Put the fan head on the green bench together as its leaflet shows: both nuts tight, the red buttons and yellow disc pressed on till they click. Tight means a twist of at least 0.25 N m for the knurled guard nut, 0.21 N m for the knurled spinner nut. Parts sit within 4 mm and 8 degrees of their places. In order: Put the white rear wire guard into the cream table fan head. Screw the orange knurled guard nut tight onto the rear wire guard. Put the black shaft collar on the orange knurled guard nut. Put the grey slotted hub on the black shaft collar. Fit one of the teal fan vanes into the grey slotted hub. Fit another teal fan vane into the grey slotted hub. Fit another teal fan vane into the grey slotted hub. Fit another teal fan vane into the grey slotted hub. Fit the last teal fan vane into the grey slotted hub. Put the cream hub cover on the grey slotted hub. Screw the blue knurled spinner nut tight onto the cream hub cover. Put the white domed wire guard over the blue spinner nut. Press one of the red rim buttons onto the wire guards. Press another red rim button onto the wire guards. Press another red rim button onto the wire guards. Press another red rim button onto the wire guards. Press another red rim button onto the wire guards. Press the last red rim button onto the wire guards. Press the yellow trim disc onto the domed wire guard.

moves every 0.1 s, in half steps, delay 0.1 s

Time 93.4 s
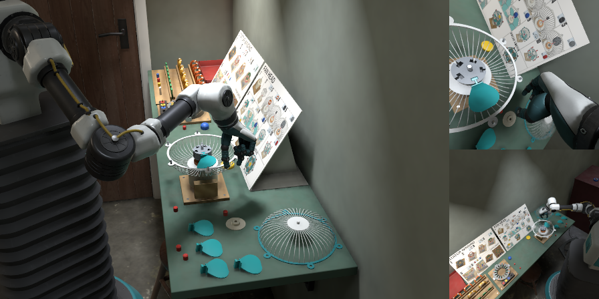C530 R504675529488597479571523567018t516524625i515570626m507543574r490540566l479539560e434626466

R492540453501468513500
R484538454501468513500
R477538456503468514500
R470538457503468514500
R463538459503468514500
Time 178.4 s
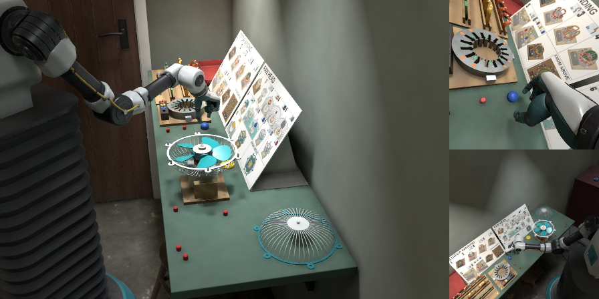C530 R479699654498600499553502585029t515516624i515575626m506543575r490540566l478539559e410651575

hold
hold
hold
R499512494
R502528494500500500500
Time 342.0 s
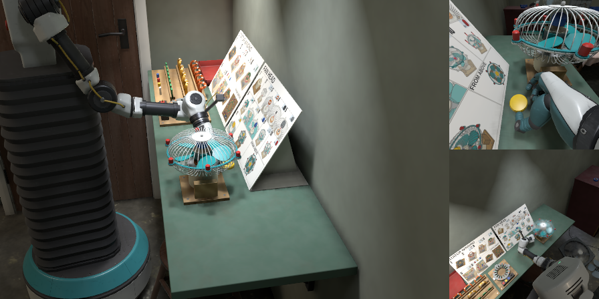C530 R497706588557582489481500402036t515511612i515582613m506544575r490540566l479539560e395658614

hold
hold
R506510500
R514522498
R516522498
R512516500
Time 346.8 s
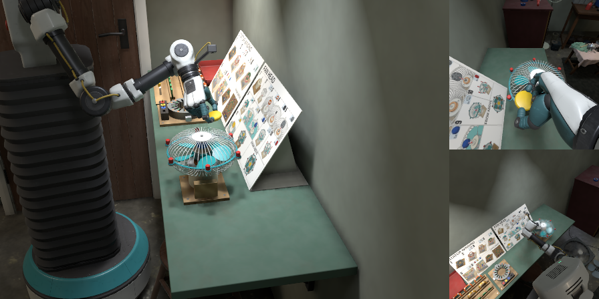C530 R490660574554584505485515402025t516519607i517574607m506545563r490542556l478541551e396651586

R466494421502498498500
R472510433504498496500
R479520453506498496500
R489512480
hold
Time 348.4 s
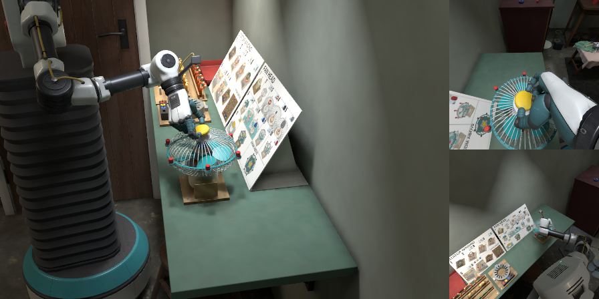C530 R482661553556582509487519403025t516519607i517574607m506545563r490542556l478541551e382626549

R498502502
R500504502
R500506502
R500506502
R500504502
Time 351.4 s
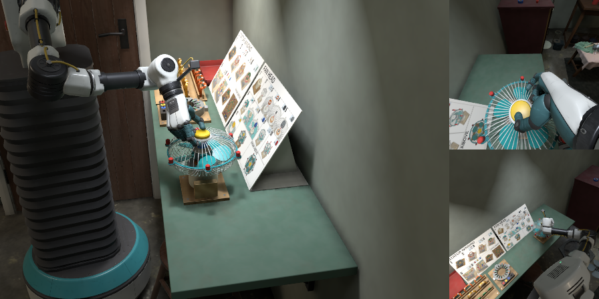C530 R481662548556582509487519403038t516511614i515583615m506543574r490541566l479540559e381613542

R498514500t498500501l500499501
R500516500t497499501
R500520500t496499501
R500524500t495499502i499501501
R502500500t494499502i499501501
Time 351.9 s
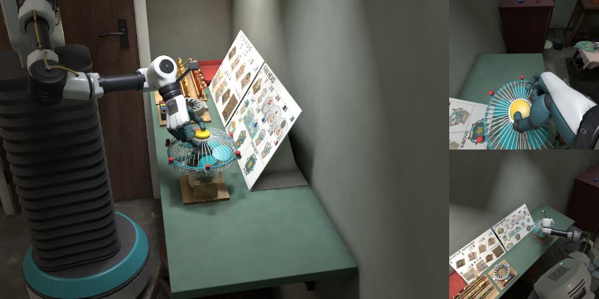C530 R481663548557582509488519403038t518510613i516583614m506543574r490541566l479539560e381618544

Rt493499502
hold
Rt495500501
hold
Rt495500501
R498494496498500504500t494494508i500509509
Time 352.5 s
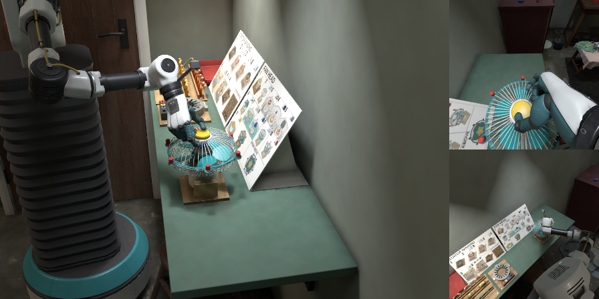C530 R482663548556582509487520403039t516510614i515584615m506543574r490541566l479539560e381616543

R498476486498500508500t493482509i500519509
R503466478496500512500t495480506e527396477
R505466466496502516500t499485501e516482500
R505474458497502518500t505493499i501504499
R505482458497502520500t505497500
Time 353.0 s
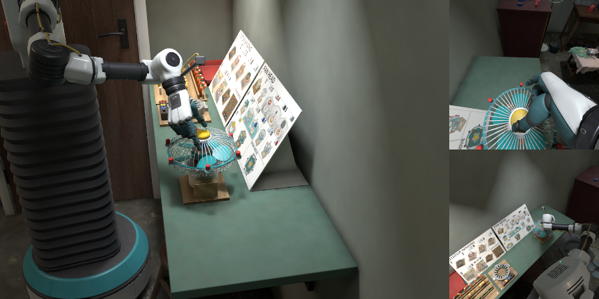C530 R482657542549587507485517403067t510491623i515603624m506543574r490541566l479539560e385603540

R506476444495502524500t504499500
R508472430495504528500
R504464420495504532500
R498464424495502534500
R492460430493500532500
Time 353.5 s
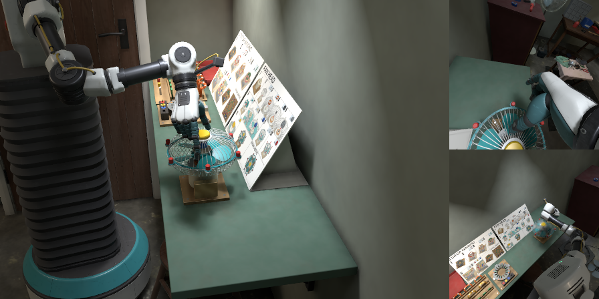C530 R483651525527596505479511403072t515488623i516605623m506543574r490541566l479539560e395621552

R486456434491498532500
R482458441491496528500
R483466451493496520500
R489478468494498510500
R492488488496500504500
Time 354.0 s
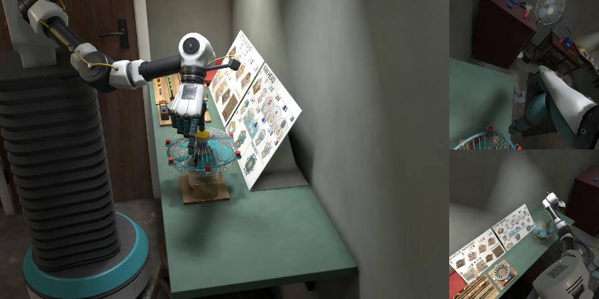C530 R480642508501600501481501402072t515488623i516605623m506543574r490541566l479539560e412617564

hold
hold
hold
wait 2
R494494502
hold
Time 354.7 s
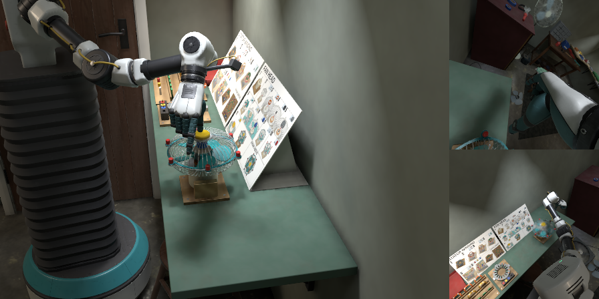C530 R479641506499600499481499402072t515488623i516605623m506543574r490541566l479539560e413616564

hold
hold
hold
hold
hold
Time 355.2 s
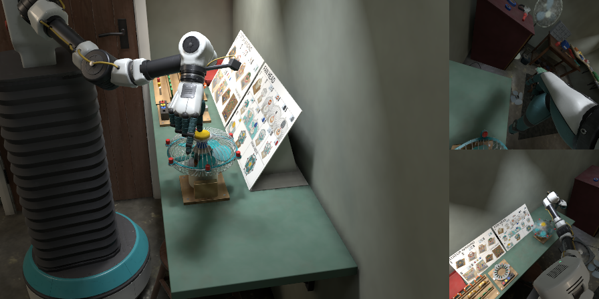C530 R479641506499600499481499402072t515488623i516605623m506543574r490541566l479539560e413616564

hold
hold
hold
hold
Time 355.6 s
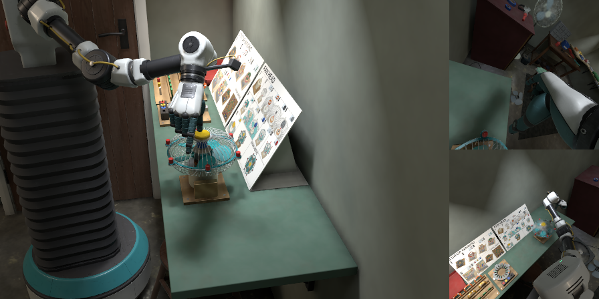C530 R479641506499600499481499402072t515488623i516605623m506543574r490541566l479539560e413616564

hold
hold
hold
hold
hold
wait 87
done
